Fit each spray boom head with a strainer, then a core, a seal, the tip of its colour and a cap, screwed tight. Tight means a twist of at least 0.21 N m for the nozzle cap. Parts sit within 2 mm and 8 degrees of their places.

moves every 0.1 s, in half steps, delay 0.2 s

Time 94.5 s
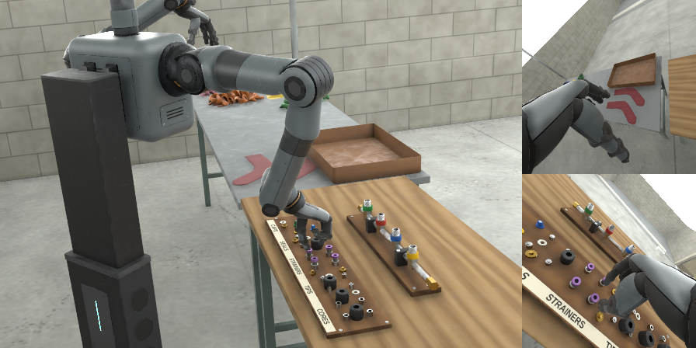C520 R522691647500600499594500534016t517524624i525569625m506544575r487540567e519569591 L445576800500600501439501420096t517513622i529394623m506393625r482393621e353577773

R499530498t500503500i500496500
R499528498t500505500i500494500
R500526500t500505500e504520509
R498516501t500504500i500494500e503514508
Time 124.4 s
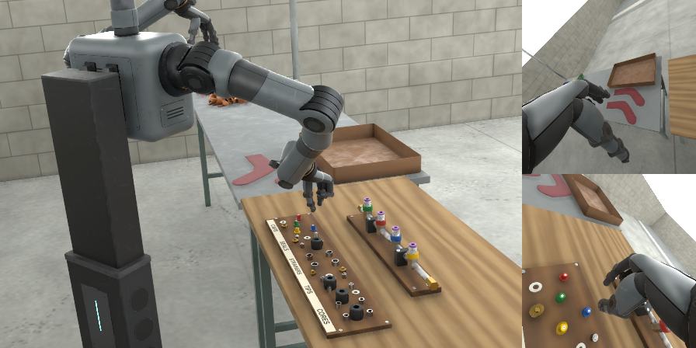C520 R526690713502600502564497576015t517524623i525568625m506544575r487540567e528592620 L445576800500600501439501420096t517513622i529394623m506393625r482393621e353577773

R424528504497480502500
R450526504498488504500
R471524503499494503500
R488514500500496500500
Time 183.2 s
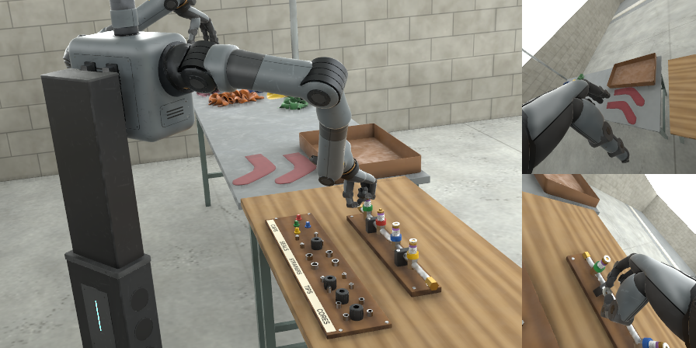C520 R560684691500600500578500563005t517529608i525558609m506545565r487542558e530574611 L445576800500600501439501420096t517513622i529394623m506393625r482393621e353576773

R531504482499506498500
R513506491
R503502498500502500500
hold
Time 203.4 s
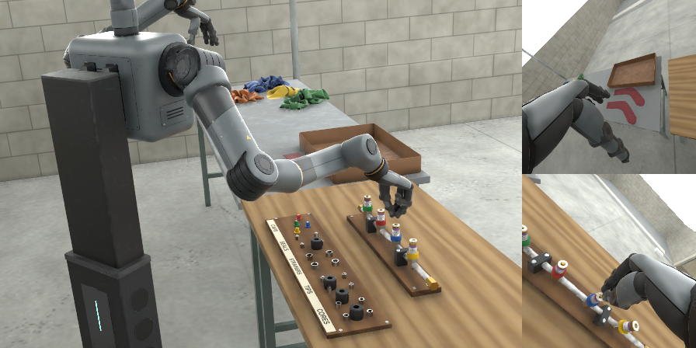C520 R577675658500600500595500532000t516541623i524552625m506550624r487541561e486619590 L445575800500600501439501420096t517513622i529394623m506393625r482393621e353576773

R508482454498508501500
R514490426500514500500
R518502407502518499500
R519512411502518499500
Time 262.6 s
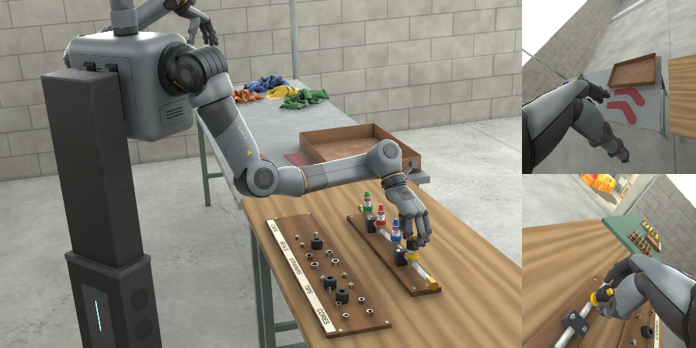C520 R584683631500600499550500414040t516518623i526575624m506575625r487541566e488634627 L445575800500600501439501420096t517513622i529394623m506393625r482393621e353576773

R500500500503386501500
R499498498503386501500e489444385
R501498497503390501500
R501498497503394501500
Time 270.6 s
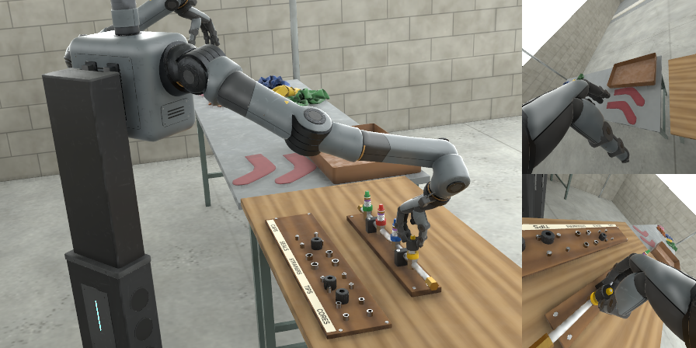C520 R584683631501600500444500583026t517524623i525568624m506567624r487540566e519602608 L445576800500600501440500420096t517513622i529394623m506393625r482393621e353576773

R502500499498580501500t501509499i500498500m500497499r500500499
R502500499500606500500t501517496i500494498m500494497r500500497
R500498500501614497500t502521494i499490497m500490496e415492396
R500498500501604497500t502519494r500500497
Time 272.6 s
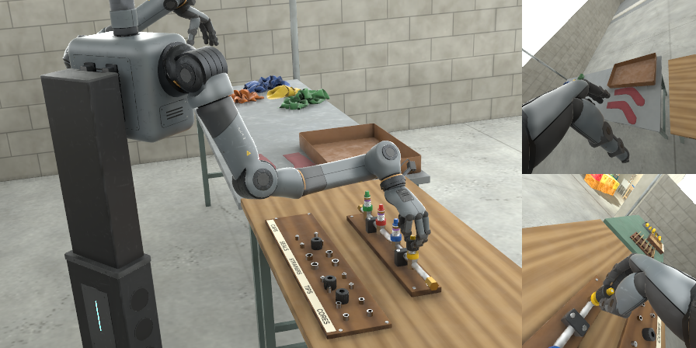C520 R584683631500600500533500406022t515527623i525566624m506565624r486542556e487635624 L444576800500600501440501420096t517513622i529394623m506393625r482393621e353576773

R505498497500610500500t505520494i499492498r500501500
R503498498500584500500t503510498i500496499m500495498
R502498499498540501500t501500500i500501500m500499500r500499500
Rt500499500m500501500r500499500 L502498496
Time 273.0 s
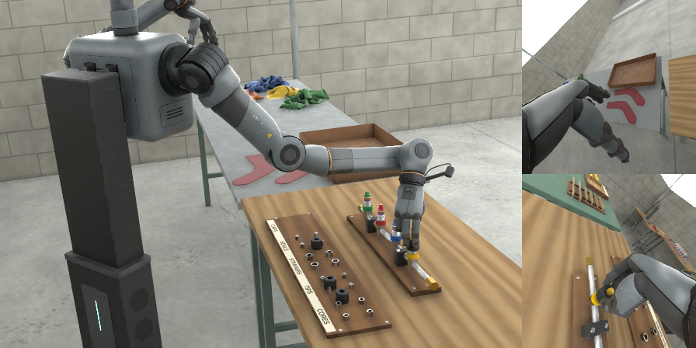C520 R584683631500600500454501411022t515527623i525566624m506566624r486543556e506624644 L445576800500600501440501420096t517513622i529394623m506393625r482393621e353577773

R503498498501502502500t500498500i500501500m500501500
R502498499t501498500i500502500m500502500
Rt501498500i500503500m500502500
R499500503t502495500i501506500m500507499r500499504 L498500501
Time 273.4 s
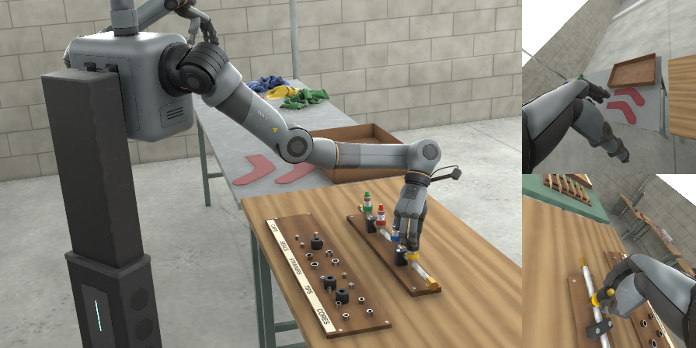C520 R584683630500600500445500417027t514524623i525567624m506568625r487542556e511619646 L445575800500600501439501420096t517513622i529394623m506393625r482393621e353576773

Rr500498506
Rm500505500r500499508
Rt501499500i500502500
Rr500500504
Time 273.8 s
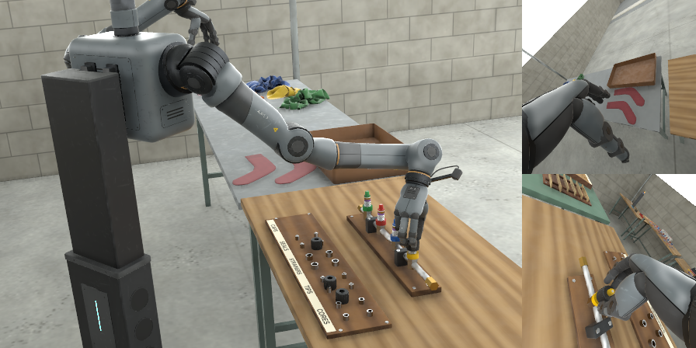C520 R584683630499600500445500417037t516519623i526573624m506574624r487540561e511619646 L445576800500600501439501420096t517513622i529394623m506393625r482393621e353577773

hold
hold
R500500500500452500500r500500501e458540472
R500500500500406500500
R494502502500388500500
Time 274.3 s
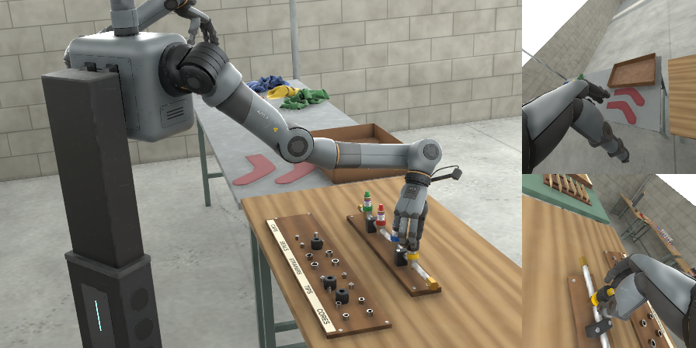C520 R584683630499600500445500417039t517519623i526574624m506575625r487540566e511619646 L445576800500600501439501420096t517513622i529394623m506393625r482393621e353577773

R494500502500386500500
R494502502501386502500e418532401
R498502501501386502500
R500502500500386500500
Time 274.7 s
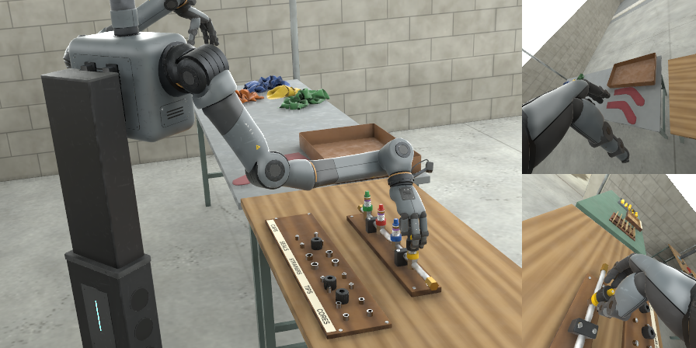C520 R584683631500600499520500402039t517519623i526574624m506575625r487540567e492633631 L445576800500600501439500420096t517513622i529394623m506393625r482393621e353576773

R500500500502386499500e450482387
R500498500503386501500
R500498500501386502500
R500498500503392501500e514426393
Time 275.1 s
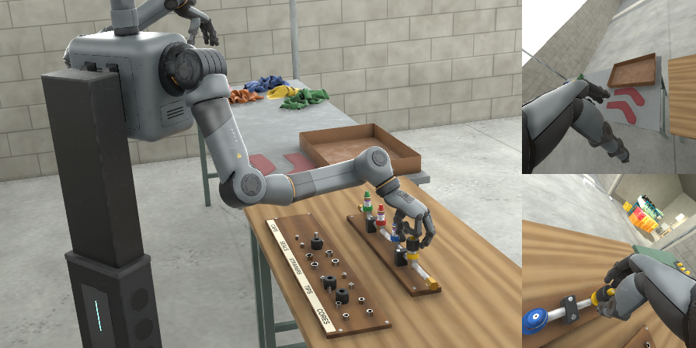C520 R584683631500600499588500452039t517519623i526574624m506575625r487540567e479633608 L445576800500600501439500420096t517513622i529394623m506393625r482393621e353576773

R501500497503398501500
R502498496503410501500
R502498496503420501500
R503498498501426502500
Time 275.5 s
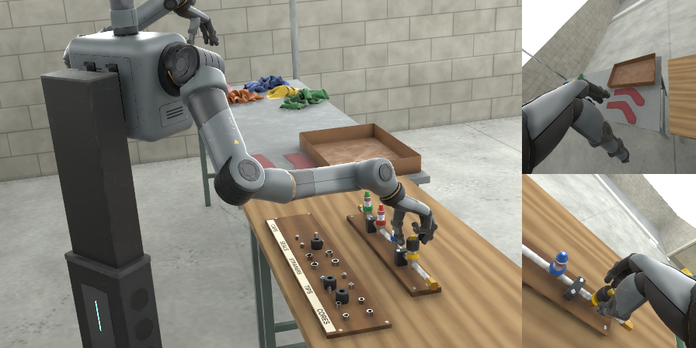C520 R583683631500600498594501533039t517519623i526574624m506575625r487540567e481618585 L445575800500600501439501420096t517513622i529394623m506393625r482393621e353576773

R504496495501428502500e561446498
R504494495501426502500
R504494499503424501500i500501500m500499500
R504494499503414501500t500505500i500496500m500495500
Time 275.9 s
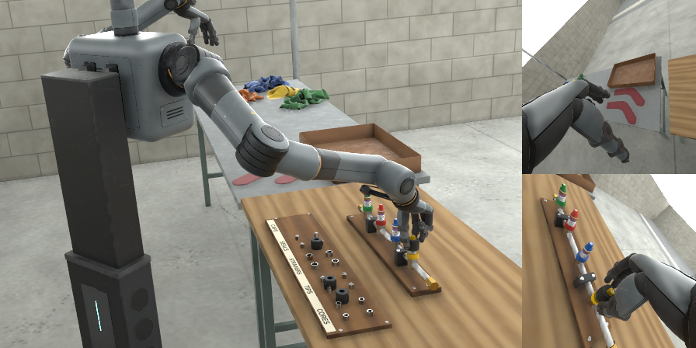C520 R583684630500600498560501580039t517519623i526574624m506575625r487540567e495601578 L445576800500600501439501420096t517513622i529394623m506393625r482393621e353576773

R503496498501400502500
R503496498499392503500m500495500
R503496501499390503500t500504500i500497500m500495500
R503494501499420503500t500503500i500497500m500495500
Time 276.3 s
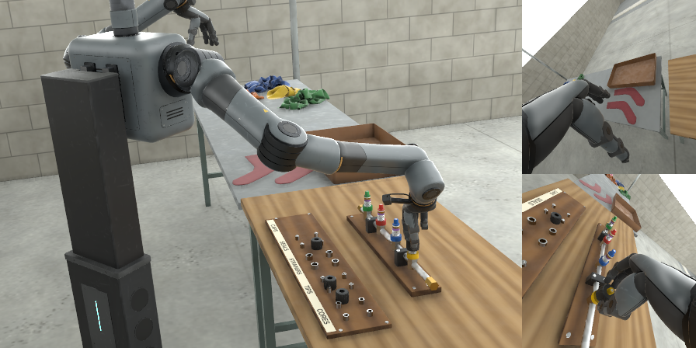C520 R583683630502600500497500600033t517522623i526572624m506571625r487540567e507603590 L445575800500600501439501420096t517513622i529394623m506393625r482393621e353577773

R500492500499466503500t500504500i500497501m500501500
R498494497499496503500t500504500i500497500m500502500
R498496494501506502500t500499500i500496500 L497496495
R498498497500506500500t500501500i500499500m500498500
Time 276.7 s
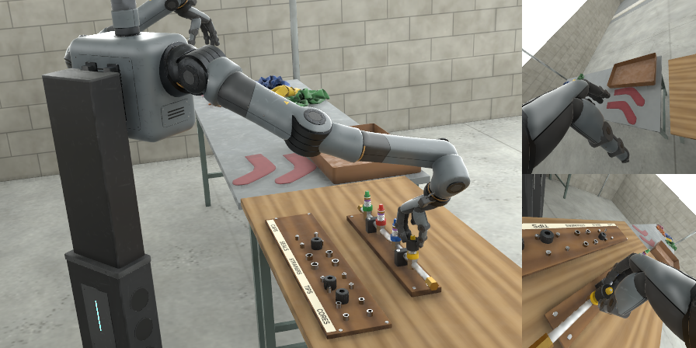C520 R584683631501600500443500582026t517525624i526569624m506567625r487540567e519602608 L445576801500600501440500420096t517513622i529394623m506393625r482393621e353577773

R500500500t502515496i499492498m500491497r500500498 L502500499
Rt503528491i499486496m500485495r500500497
hold
R501498502t502524492r500500497 L497500499
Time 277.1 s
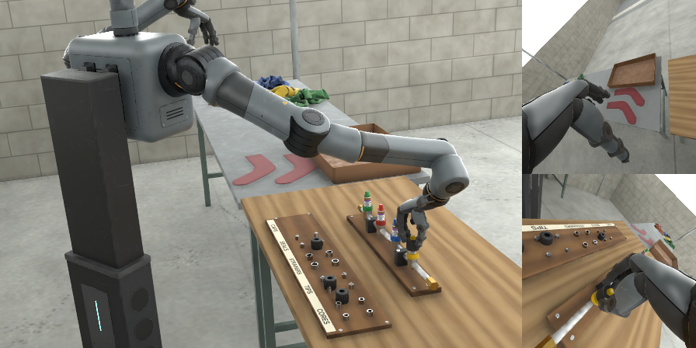C520 R583683630501600501446500584024t517527624i525567625m506568625r487540566e519602607 L445575800500600501439501420096t517513622i529394623m506393625r482393621e353576773

R501500502500530500500t502525491i499487496m500486495r500500497
R501500502500574500500
R501500502499602498500t503529489i499485495m500485494r500500497
R504500502501610497500t503532487i499483494m500484493e420490399
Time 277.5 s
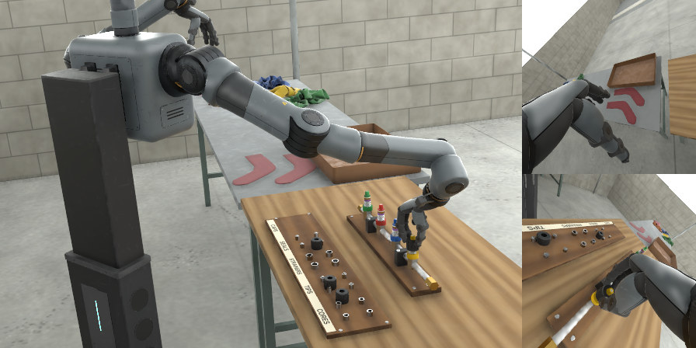C520 R583683630500600500454500589021t517528623i525566624m506566624r487540562e517602604 L445576800500600501439501420096t517513622i529394623m506393625r482393621e353577773

R504500502501602497500t504533486i499482494m500483493r500500497 L503500501
R506500501501588497500r500501497
R506502501502578499500e453496461
R506502501502574499500e451522480
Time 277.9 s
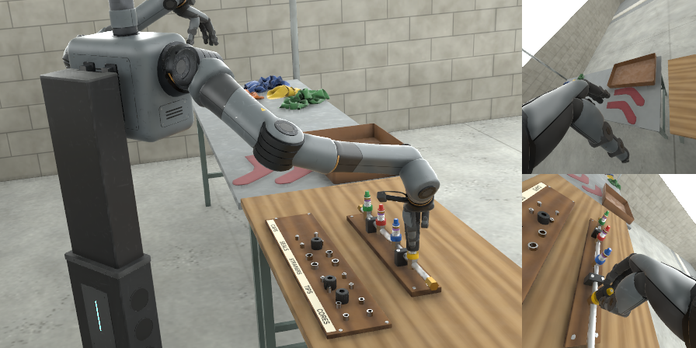C520 R583683630500600499529501596021t517528623i525566624m506566624r487540559e501601583 L444575800500600501439501420096t517513622i529394623m506393625r482393621e353576773

R504502502501574497500t503534486r500501499
R504502502501574497500e441568515
R504502502501580497500
R506502501499592498500
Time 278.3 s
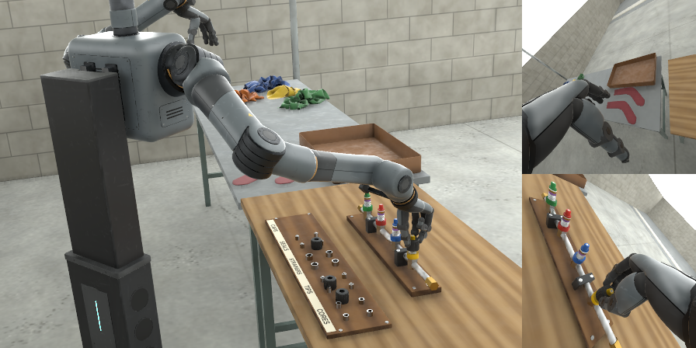C520 R583683631499600499576501564021t517528623i525565624m506566624r487542557e491604578 L445575800500600501439501420096t517513622i529394623m506393625r482393621e353576773

R506502501499602498500
R504502499499608498500
R503504498497612499500
R503504498497614499500e527542611
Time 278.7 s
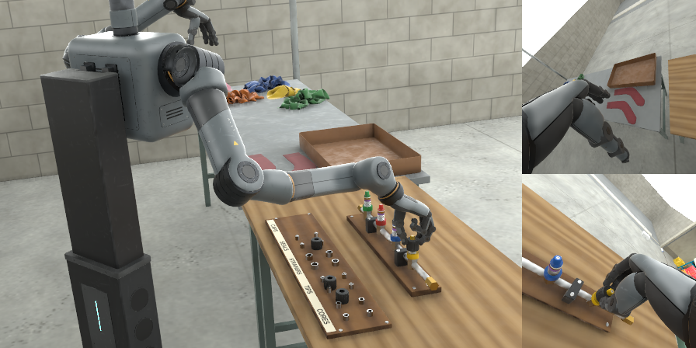C520 R583683631500600501600500502021t516528623i525565624m506566624r487542556e479624591 L444575800500600501439501420096t517513622i529394623m506393625r482393621e353576773

R502502496497610499500 L503500498
R501502494498596501500
R501502494498584501500t508534485i499485494m500483492r500501500
R498502494498576501500 L501498497
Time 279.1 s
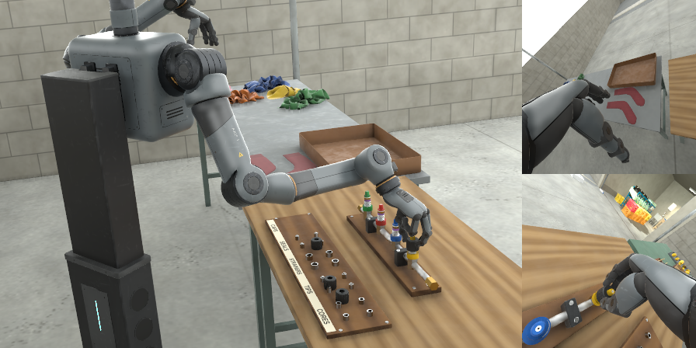C520 R584683631500600501569500428021t514528623i525564624m506566625r487542556e482634615 L445576800500600501440501420096t517513622i529394623m506393625r482393621e353576773

R498500494498570501500
R497500495498566501500
R497500495498566501500
R495500496499568503500t512535485i499487496
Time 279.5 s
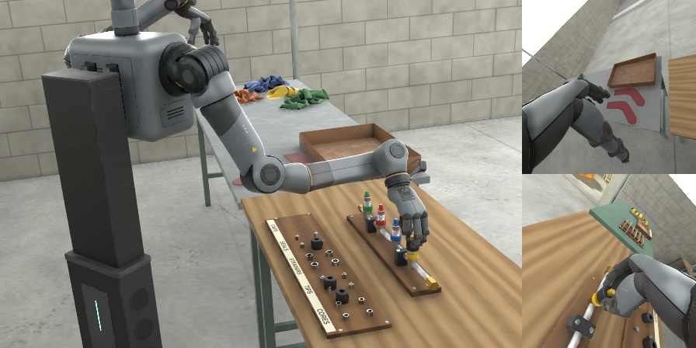C520 R585683631500600501518500402021t512527623i525563624m506566624r486543556e493633631 L445576800500600501440501420096t517513622i529394623m506393625r482393621e353576773

R493498497499568503500
R492498498498566501500
R490498499500556500500t506522493i500494498m500488496
R491498504501532502500t501504499i500499499m500497499 L493498500
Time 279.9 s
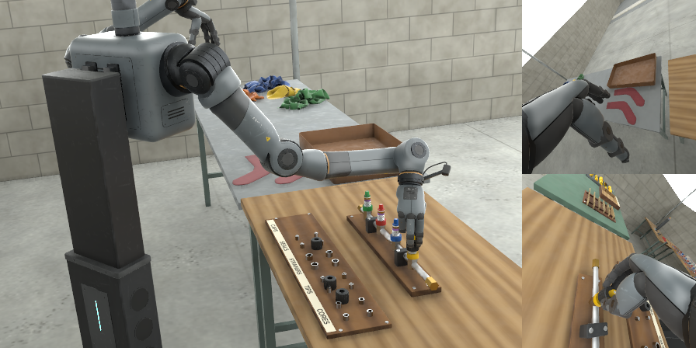C520 R586683630500600500468500405020t513528623i525561623m506568624r486543556e505625642 L446576800500600501439501420096t517513622i529394623m506393625r482393621e353576773

R491498504t501499500i500502500m500499500
Rt499498500i500503500m500501500
Rt499499500i500503500m500502500
Rt498499500i500503500m500503500
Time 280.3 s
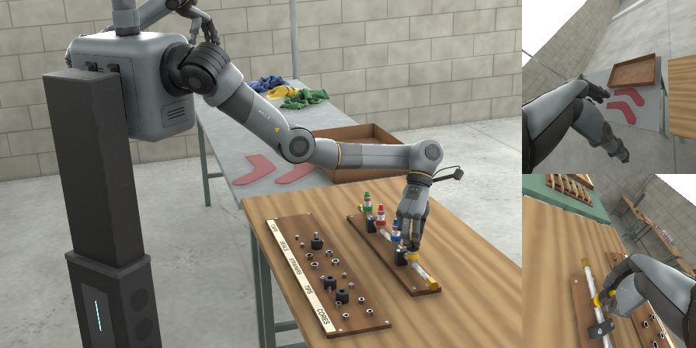C520 R585683629500600500445500416022t514526623i525561623m506569625r486543556e511619645 L446575799500600501439501421096t517513622i529394623m506393625r482393621e353576773

Rt500494500i501509501m500507500r500499503
Rt502493500i501511501m500505500r500498506 L502500499
Rt503495500i501511501m500503500r500497507
Rt503499500i500504500r500498506
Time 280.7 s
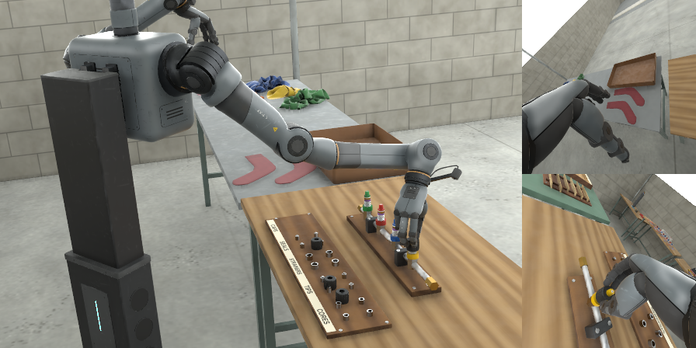C520 R584683630499600500445500417030t513523623i525567624m506572625r486543557e511619646 L445575800500600501439501420096t517513622i529394623m506393625r482393621e353576773

Ri500499500r500499504
Ri500498500r500500503
hold
hold
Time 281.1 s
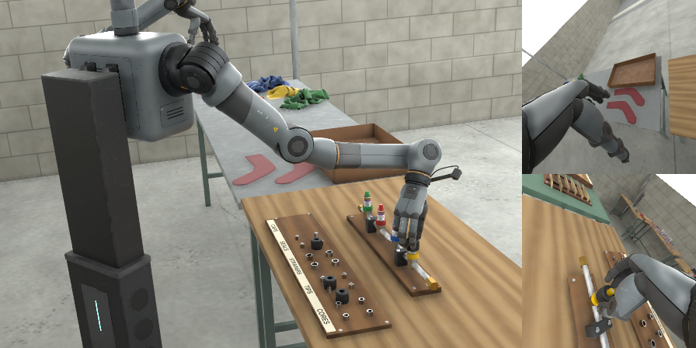C520 R584683630499600500445500416040t516518623i526576624m506575625r487540565e511619646 L445575800500600501439501420096t517513622i529394623m506393625r482393621e353576773

R501500497500464500500 L502500499
R499500498500434500500t500502500i500498500m500497500
R496500501500452500500t500504500i500496500m500495500
R498498501500482500500t500504500i500496500m500495500
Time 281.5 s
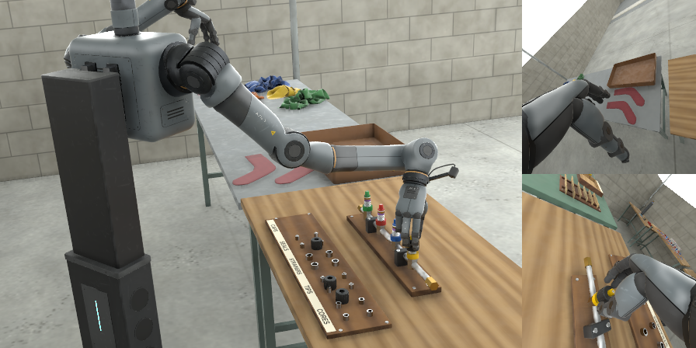C520 R585683630499600500461500408039t517519623i526575624m506575625r487540566e508622644 L445576800500600501439500420096t517513622i529394623m506393625r482393621e353576773

R499500503t500504500i500496500m500495500
Rt500503500i500496500m500495500
Rt500503500i500496500m500495500
Rt500503500i500496500m500499499
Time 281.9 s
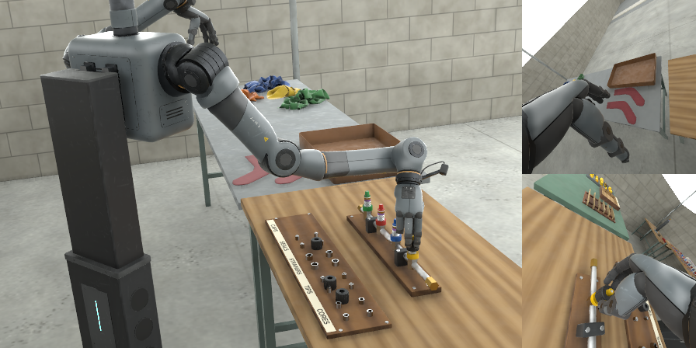C520 R584683631499600500475500403030t517523623i526570624m506569625r487540566e502627641 L445575800500600501439501420096t517513622i529394623m506393625r482393621e353576773

Rt500504500i500496500m500500499
R500500500t500499500i500496500
Rt501511497i500495499m500493498r500500499
Rt502522493i499490497m500487496r500500497
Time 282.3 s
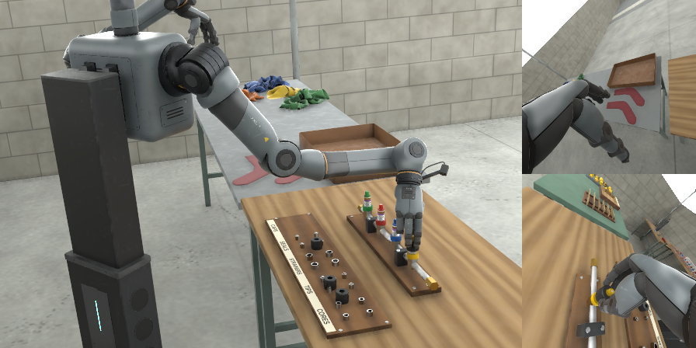C520 R584683631499600500475500403026t517525624i525566625m506568624r487540566e502627641 L445575800500600501439501420096t517513622i529394623m506393625r482393621e353576773

hold
Rt502523493i499489497m500488496r500500497
Rt502523493r500500497
R500500500500502500500t502524492i499489496m500488495
R500500500500518500500t502525492m500487495r500500497
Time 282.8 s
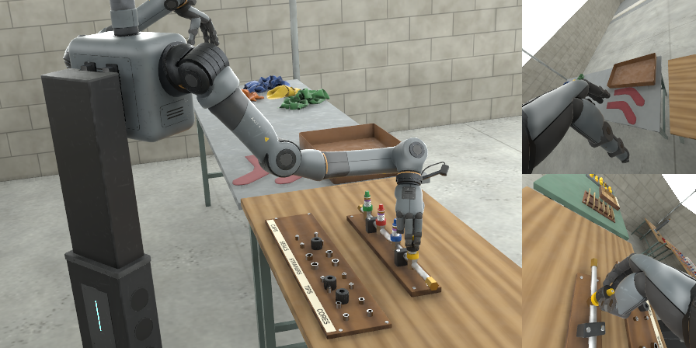C520 R584683631499600500475500403022t517527623i525565625m506566624r487540563e503627641 L445575800500600501439501420096t517513622i529394623m506393625r482393621e353576773

R500500500500534500500t502525491i499488496r500500497
R500500500500542500500t503526491
R500498500500540500500t506529489i499487496m500485494r500501498
R498498501500526500500t508532487i499486495m500482493r500501498
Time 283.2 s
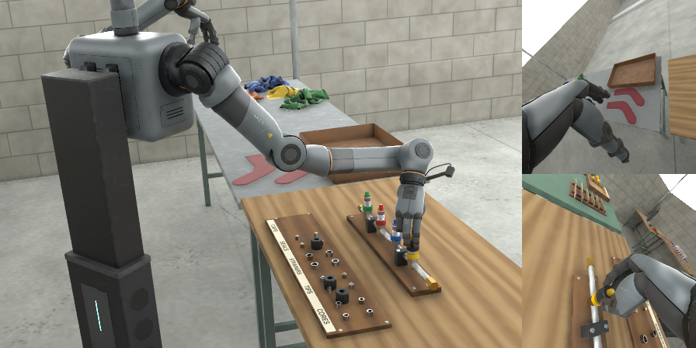C520 R585683630499600500459500409021t514527623i525564624m506566624r487540559e506624643 L445575800500600501439501420096t517513622i529394623m506393625r482393621e353576773

Rt510532487
Rt511532487m500482492r500501499
hold
hold
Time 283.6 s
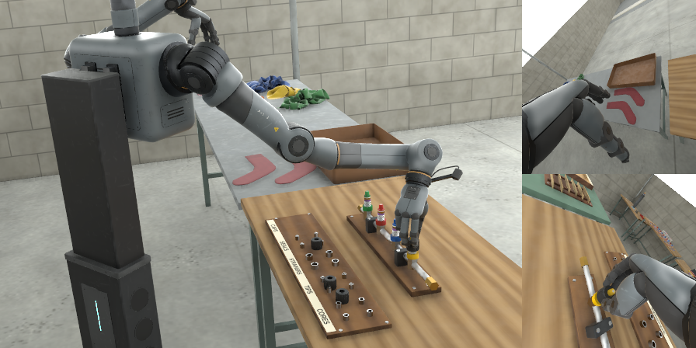C520 R585683630499600500446499416021t512528622i525564624m506567625r487541557e511619646 L445575800500600501439501420096t517513622i529394623m506393625r482393621e353576773

Rt506517496i499493498m500490497
Rt499500500i500499500m500499500
Rt500499500i500501500m500501500
Rt500499500i500502500m500502500
R498500501t501499500i500502500m500502500
Rt500498500i500502500m500503500 L498500501
Rt503492500i501508500m500506500r500499504
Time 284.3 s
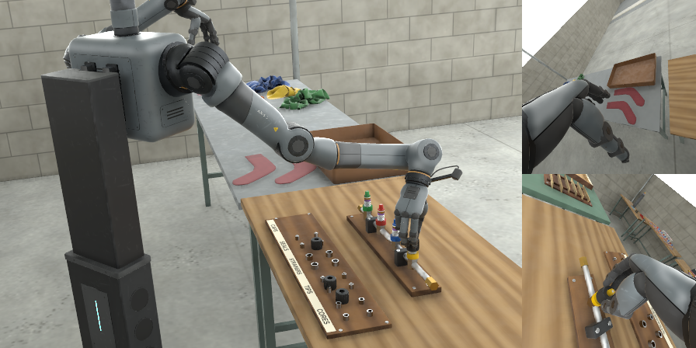C520 R584683630499600500445499416025t511525623i525566624m506568625r487542557e511619646 L445575800500600501439501420096t517513622i529394623m506393625r482393621e353576773

Rt504493500i501510500r500498506
Rt504496500i501507500r500498506
Ri500502500r500499506
Rt502501500r500500504
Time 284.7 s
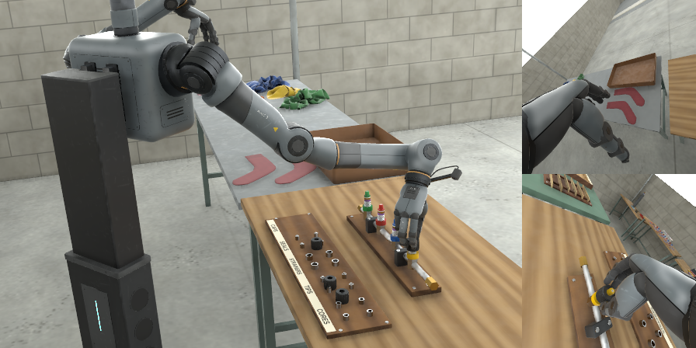C520 R584683630499600500445499416037t514520623i526573624m506574625r487541560e511619646 L445575800500600501439501420096t517513622i529394623m506393625r482393621e353576773

Rt501500501
R499488498
R499468498r500500501
R495454496500494500500
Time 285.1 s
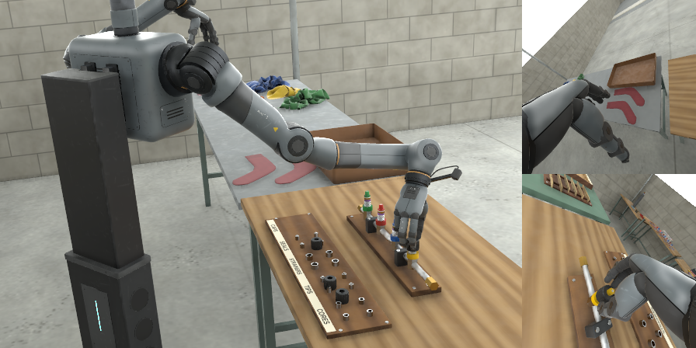C520 R584683630499600500445499416039t516519623i526575624m506575625r487540566e511619646 L445575800500600501439501420096t517513622i529394623m506393625r482393621e353576773

R488450493500484500500
R473462489500468500500e447544482
R461484480500450500500e422558468
R452504474500440500500e408558448
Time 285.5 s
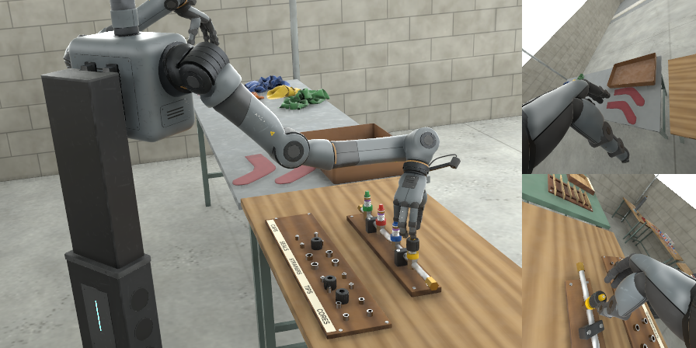C520 R583674630500600500450500413040t516519624i526575624m506575625r487540567e507623644 L445576800500600501439501420096t517513622i529394623m506393625r482393621e353576773

R449514473500436500500
R452520474499436503500
R452524474499436503500
R452526474500438500500e404514422
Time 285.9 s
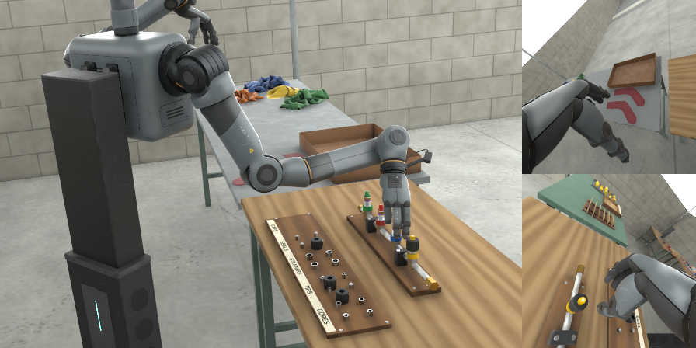C520 R574673625500600500491500400040t516519624i526575624m506575625r487540567e488635634 L445575800500600501439500420096t517513622i529394623m506393625r482393621e353576773

R454526473500438500500e410496396
R452526474500436500500e417478384
R452526474501436502500e416468397
R452524474503438501500e418460415
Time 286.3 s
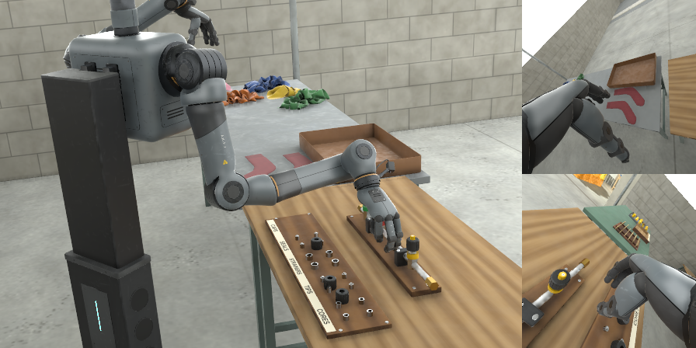C520 R563679619500600499539499408040t516519624i526575624m506575625r487540567e467637615 L445576800500600501439500420096t517513622i529394623m506393625r482393621e353576773

R452524474503438501500e422452422
R452526474500438500500e429444425
R454526473500438500500
R455526472503438501500
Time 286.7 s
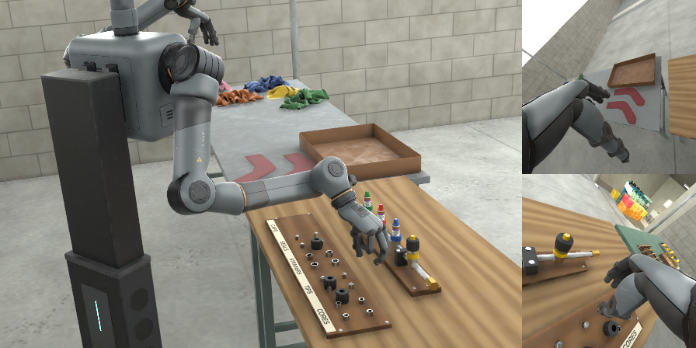C520 R552684613499600499578500437040t516519624i526575624m506575625r487540567e450629595 L445575800500600501439501420096t517513622i529394623m506393625r482393621e353576773

R455526472503438501500
R459528474502442499500
R466528477500452500500
R475526483500464500500
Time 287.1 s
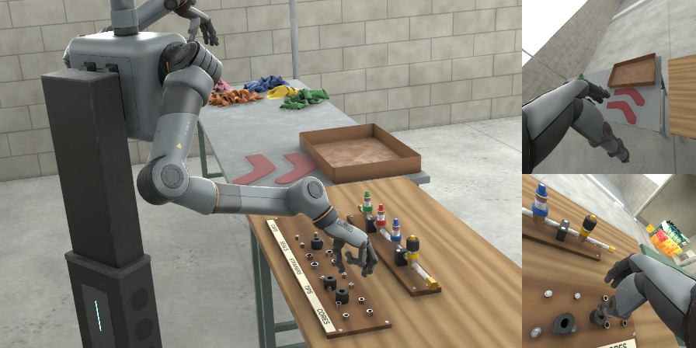C520 R542690608500600499598500480040t516519624i526575624m506575625r487540567e439614580 L445575800500600501439501420096t517513622i529394623m506393625r482393621e353576773

R485522488500478500500
R491516494501488502500
hold
hold
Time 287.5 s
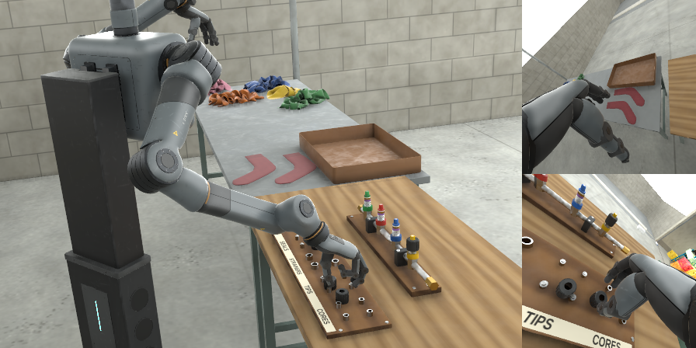C520 R536695604501600499600500509040t516519624i526575624m506575625r487540567e438605573 L445575800500600501439501420096t517513622i529394623m506393625r482393621e353576773

hold
hold
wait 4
R503500501
hold
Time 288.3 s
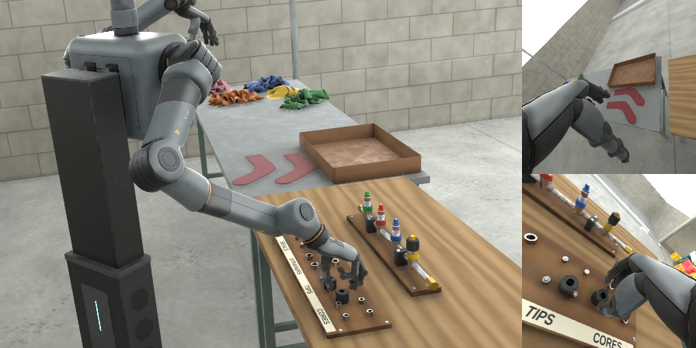C520 R535696604500600499599500511040t516519624i526575624m506575625r487540567e439604572 L445575800500600501439501420096t517513622i529394623m506393625r482393621e353576773

R500500500
hold
R500502500
R499512498
R497524499502500499500t500504500i500498501m500496500
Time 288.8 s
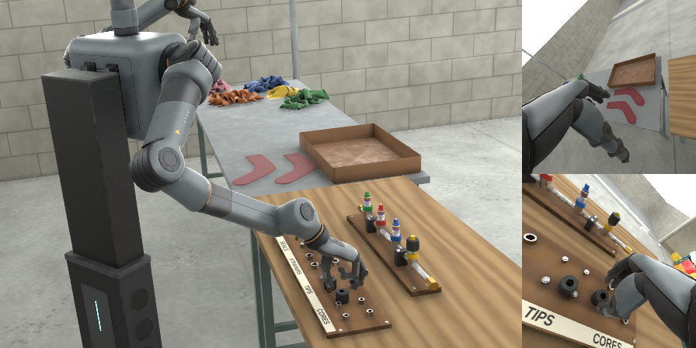C520 R535696604500600499599500511040t516519624i526575624m506575625r487540567e439604572 L445575800500600501439501420096t517513622i529394623m506393625r482393621e353576773

R499526498t500506500i500496501m500494500
R499520498i500495500
R500512500t500505500i499493500m500494500
Rt500505500i499493500m500494500
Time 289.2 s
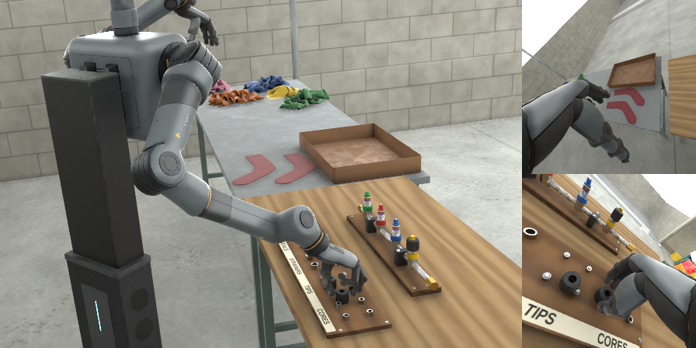C520 R535701603500600500599500511032t516523624i526572625m506571625r487540567e439607574 L445575800500600501439501420096t517513622i529394623m506393625r482393621e353576773

Rt500505500m500494500
Rt501502499i500498499m500499499
Rt501508498i500496499m500497498r500500499
Rt502514496i500494498m500495497r500500497
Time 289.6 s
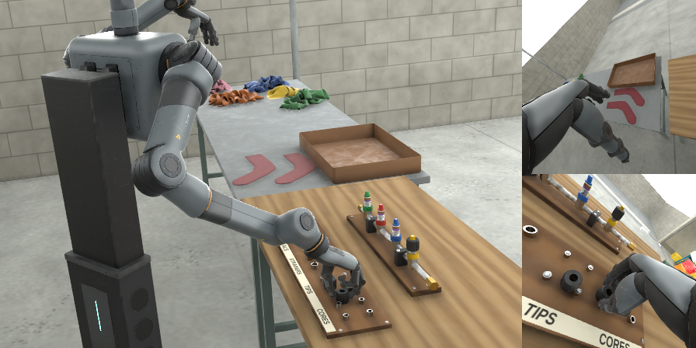C520 R535702604500600500599500511025t516525624i525567625m506566626r487540567e439608574 L445575800500600501439501420096t517513622i529394623m506393625r482393621e353576773

Rt501517495i499492498m500493497
Rr500500497
R500496500i499491498m500492498r500500497
R500480500t501515496r500500497e503482486
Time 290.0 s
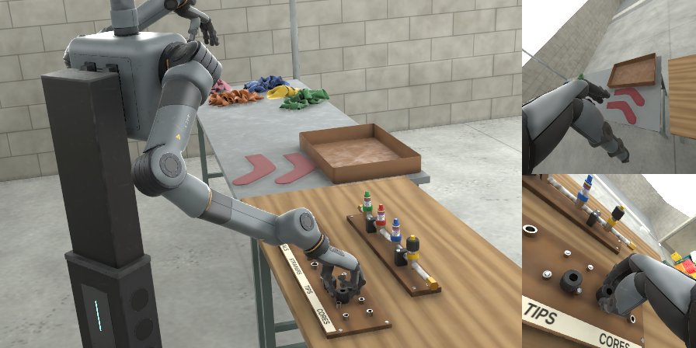C520 R535702604500600500599500511023t517527623i525567625m506566624r487540564e439608574 L445575800500600501439501420096t517513622i529394623m506393625r482393621e353576773

R500462500r500500497
R498462501
R500470500m500492497r500500497
R500482500
